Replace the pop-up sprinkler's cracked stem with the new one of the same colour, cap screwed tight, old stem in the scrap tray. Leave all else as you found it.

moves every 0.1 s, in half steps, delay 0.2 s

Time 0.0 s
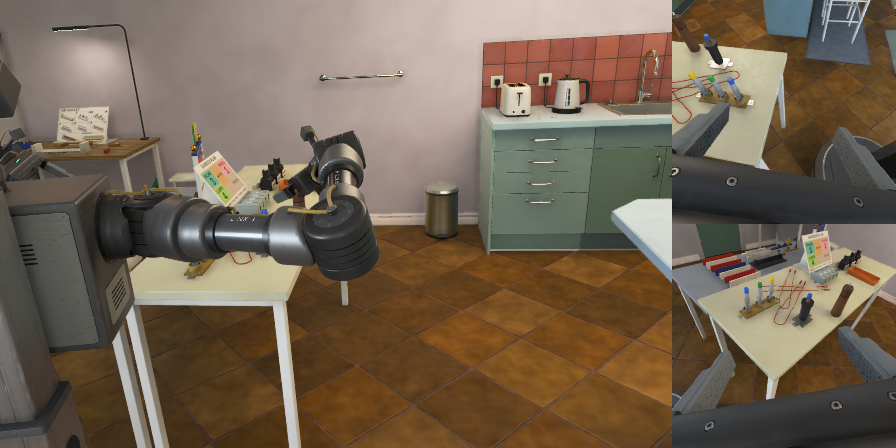C521 R476592557449542575569468565110e503579442 L331593573581558507493521403110e224578541

hold
E492499
E471495
E439490
E405484
E376479
E356475
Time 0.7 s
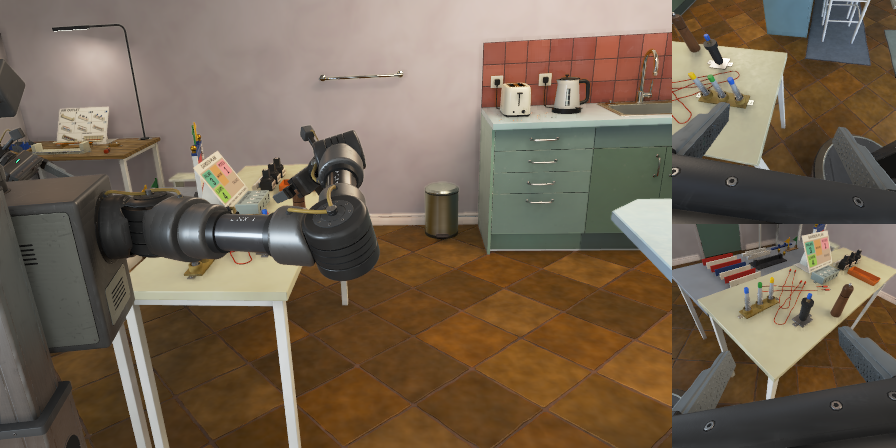C521 R476592557449542575569468565110e503579442 L331593573581558507493521403110e224578541

E347474
E349474
E363477
E387481
E419486
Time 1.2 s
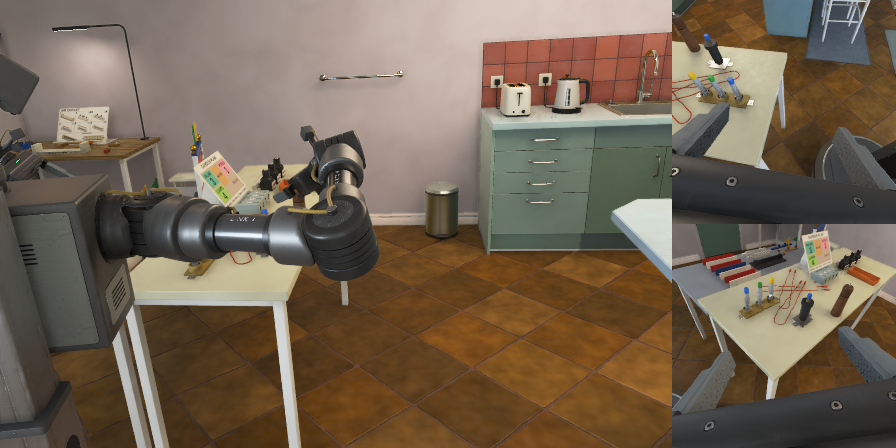C521 R476592557449542575569468565110e503579442 L331593573581558507493521403110e224578541

hold
hold
hold
hold
hold
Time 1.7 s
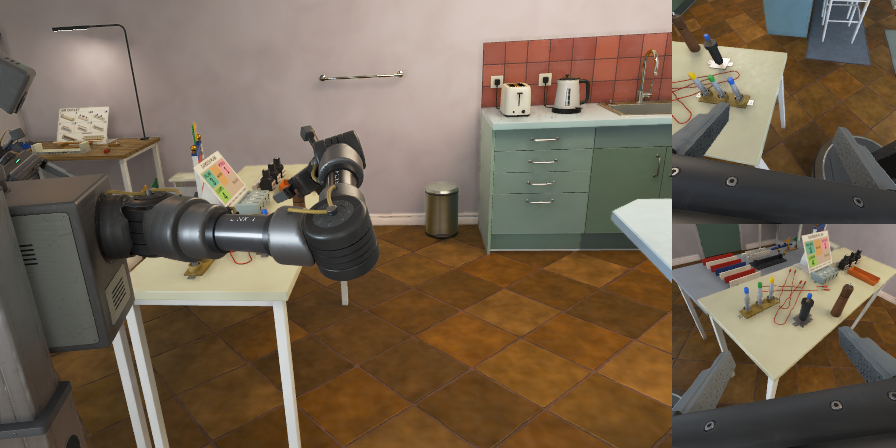C521 R476592557449542575569468565110e503579442 L331593573581558507493521403110e224578541

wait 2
B500500499
B501500496
B503500490
B504500484
B506500478
L502500501 B507500472
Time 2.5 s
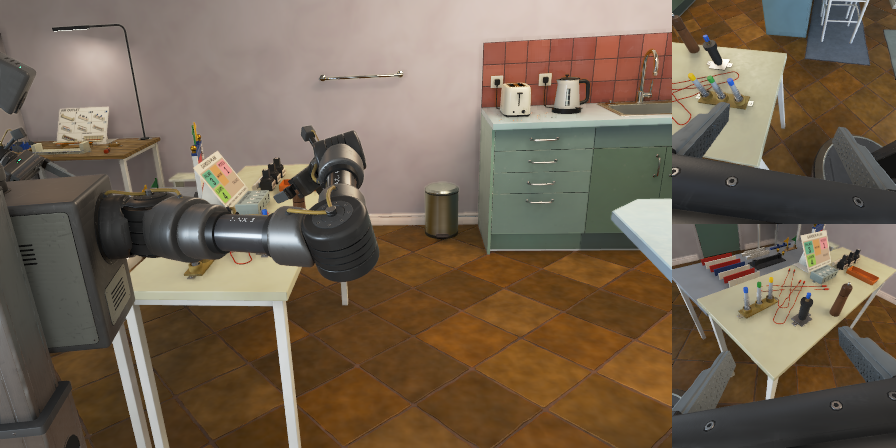C521 R477592556450542576570468564110e502579440 L333593574582558506492521403110e226578545

R501500498 B509500466
B510500461
B512500456
B513499451
R502500498 B514499445
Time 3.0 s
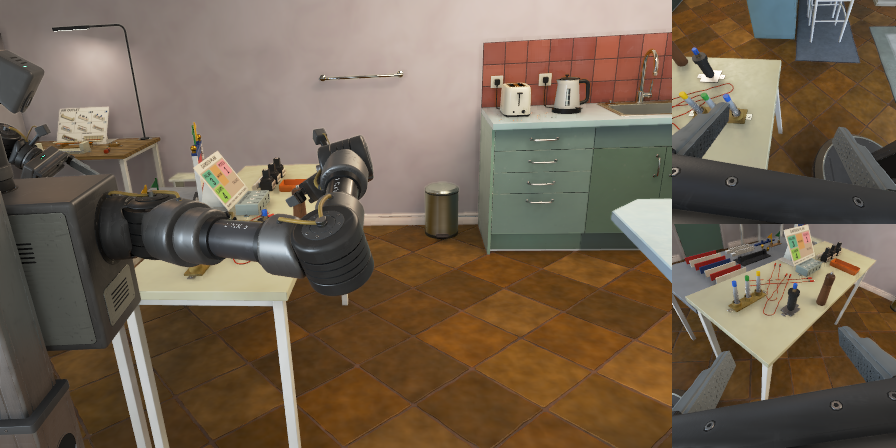C521 R487592545459542581577468555110e498579426 L346593581582558496480521404110e237578566

R502500498 L502500500 B515499441
B516499438
B518499433
R500500500 B519499429
B520499426
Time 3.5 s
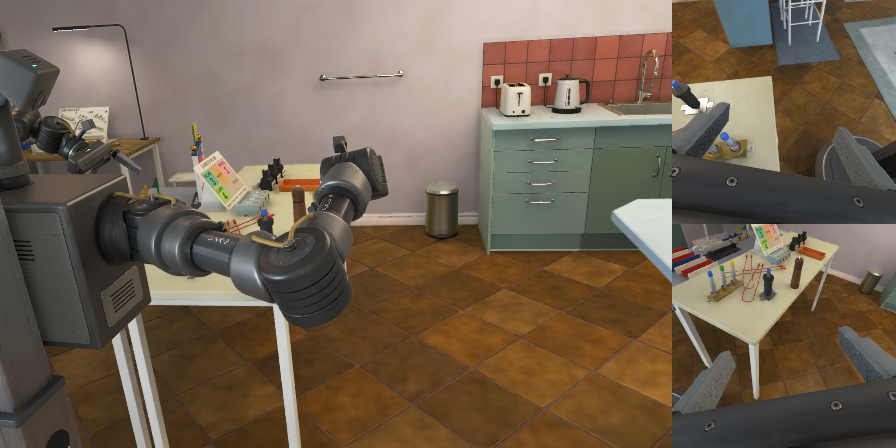C521 R502592523477542588587468538110e487579404 L372593588579558479461521410110e263578597

B520498422
B521498419
L502500498 B522498417
B523498416
R500500500 B523498414
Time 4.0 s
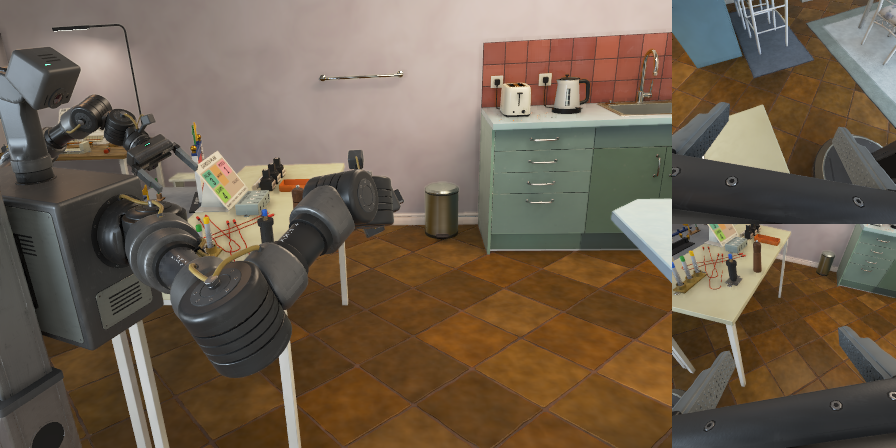C521 R514592491503542591594468512110e466579379 L406593589570558458438521425110e306578628

B523498413
B523498411
B523498411
B524498410
B524498412
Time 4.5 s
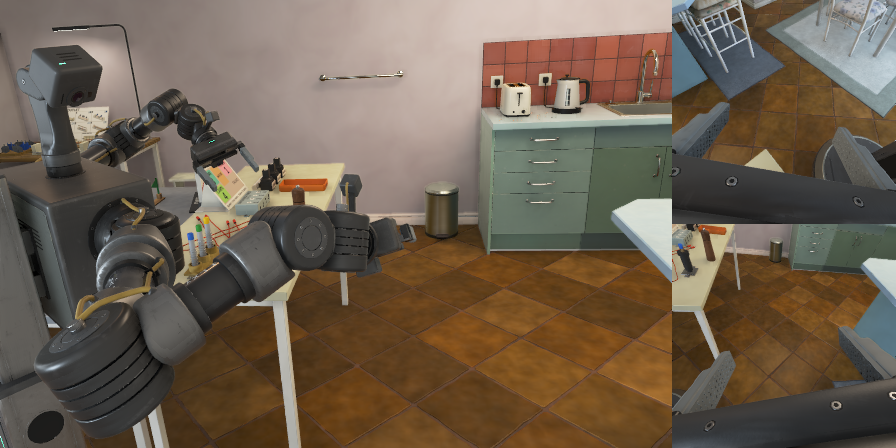C521 R516592451531542585593468483110e435579361 L445593578553558438417521448110e362578647

B523498411
B523498412
B522498414
B523498415
B522498418
